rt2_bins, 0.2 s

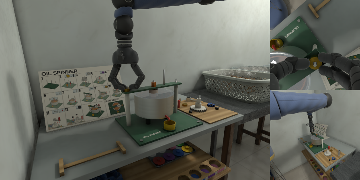R 816 37 185, 0 1 -100, 89 47 0, 17, tips 0 -22 158, 15 15 161, -15 19 160. Base. Camera 348 505 353, 65 -72 -25, -75 -66 -4

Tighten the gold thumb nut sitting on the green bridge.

0 128 129 130 128 128 168 251 128 128 128 128 128 128 128 128 128 128 128 128
